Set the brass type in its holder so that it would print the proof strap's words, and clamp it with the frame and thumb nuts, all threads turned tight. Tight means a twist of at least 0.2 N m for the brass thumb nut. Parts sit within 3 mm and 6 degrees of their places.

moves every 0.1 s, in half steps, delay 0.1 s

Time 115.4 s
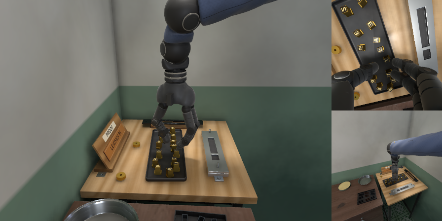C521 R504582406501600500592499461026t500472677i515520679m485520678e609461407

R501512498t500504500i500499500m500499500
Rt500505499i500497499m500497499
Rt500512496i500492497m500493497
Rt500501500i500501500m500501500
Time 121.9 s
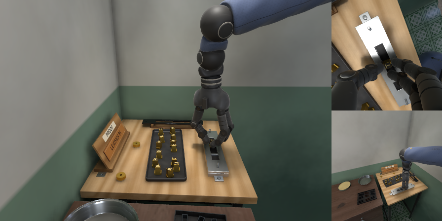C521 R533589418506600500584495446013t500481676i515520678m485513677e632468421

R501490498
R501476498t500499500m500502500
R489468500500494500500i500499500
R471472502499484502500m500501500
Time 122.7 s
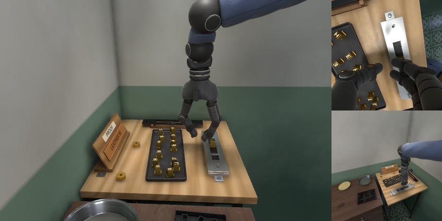C521 R521583421504600499594496467016t500480676i515519678m485518678e623464416

R414502516501450507500e432528476
R453504507500472504500e463536494
R485504504500488504500
hold
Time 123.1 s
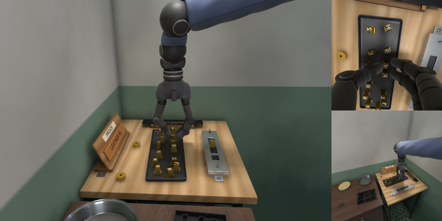C521 R503585425501600499600499502016t500480676i515519678m485518678e608468410

hold
hold
hold
R500504496
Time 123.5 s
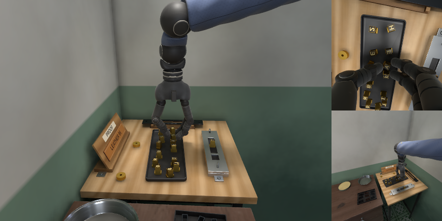C521 R502585425500600500600500504016t500480676i515519678m485518678e609469410

R500510496503502499500
R500516496
R500518496500502500500
R502516496
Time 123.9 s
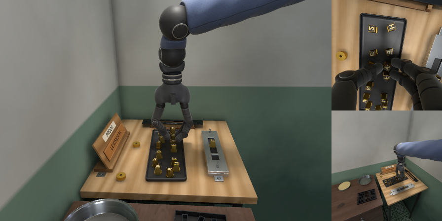C521 R502587425500600501600500503016t500480676i515519678m485518678e608470410

R501512498t500504500i500496500m500496500
Ri500495500
Rt500504500i500495500m500495500
Rt500505500i500494500m500495500
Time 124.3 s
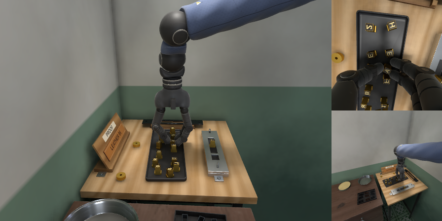C521 R502591425500600500600500503010t500483676i515515678m485516678e607472411

Rt500499500i500495500m500501500
Rt500499500i500494500m500501500
Rt500503499i500499499m500497499
Rt500506498i500499498m500494498
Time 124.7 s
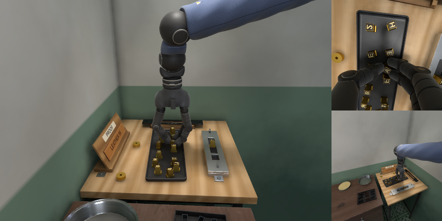C521 R502590424500600500600500503008t500483677i515510678m485516679e607472411

R502496496
R502486496
R501474498
R501462498
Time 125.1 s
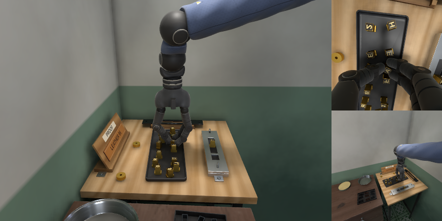C521 R502589424500600500600500503005t500485676i515509676m485515678e608471411

R505456498502498501500
R531462499501488503500
R564474500500478504500
R594486500500468509500
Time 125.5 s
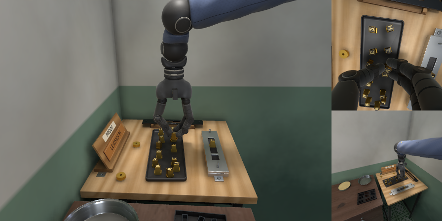C521 R507582425499600501600501509005t500485676i515509676m485515678e617466414

R609492501501460512500
R611498502502460510500e630492543
R598500500503464508500e612498533
R563506497500476504500e573512524
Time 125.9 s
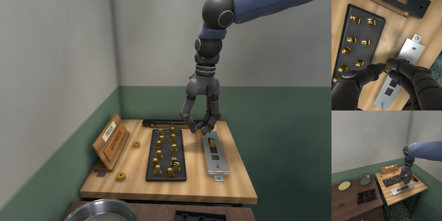C521 R529581426491600501593508536005t500485676i515509676m485515678e645463423

R529512498499490502500e533528519
R507516499e507532514
R501512498e501532513
hold
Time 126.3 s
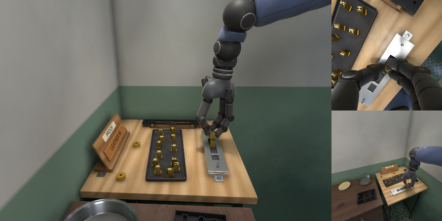C521 R535584426489599501590510543005t500485676i515509676m485515678e650468426

hold
R502496496
hold
R499498497
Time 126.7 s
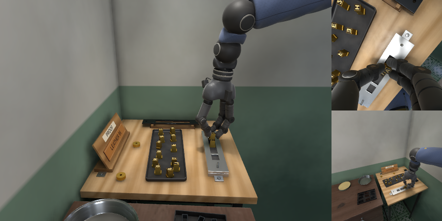C521 R535585426489599501590510543005t500485676i515509676m485515678e650468426

R498500495
R500502491502500501500
R500504491
R500504491
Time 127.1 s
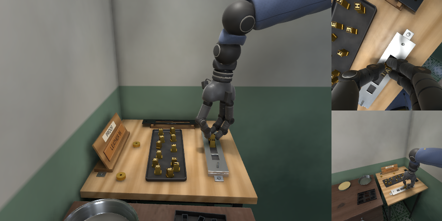C521 R535586425489599501590510543005t500485676i515509676m485515678e650469426

R501502494
R502502496
R503502497
R503500497501500498500
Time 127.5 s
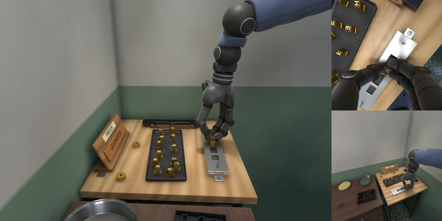C521 R535587425489599501590510543005t500485676i515509676m485515678e649469426

R499500497501500487500
R493502497499500478500
R490504493499500478500t500503499
R494502495500500485500t500502500i500501501
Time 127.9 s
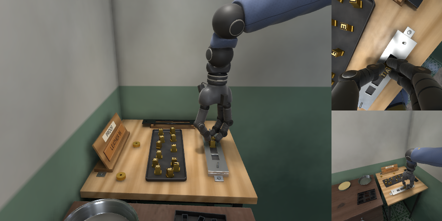C521 R534588425499600501590501543004t500485676i515509676m485515678e642468424

R499500497
hold
Rt500503499
hold
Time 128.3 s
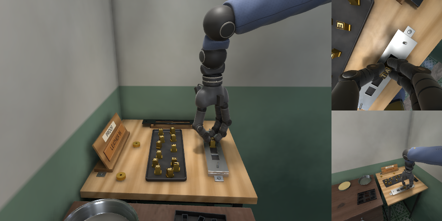C521 R534589424503600501590497542005t500484677i515510677m485515678e635467422

hold
hold
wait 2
Rt500501499m500497499
Rt500501500m500499500
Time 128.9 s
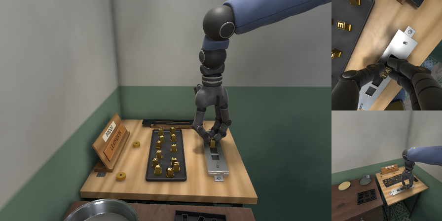C521 R534589424503600501590496543005t500485677i515510677m485515678e635467422

Rt500498500i500502500m500502500
Rt500497500i500503500m500503500
Rt500496500i500505500m500504500
Rm500504500
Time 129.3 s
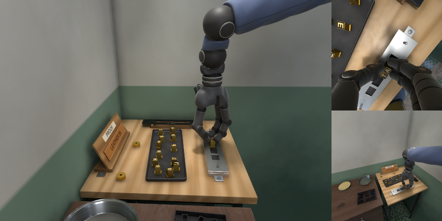C521 R534589424503600501590496543010t500482677i515512677m485517679e635467422

Ri500505501m500501500
hold
R502488496i500503501
R501474498i500502500
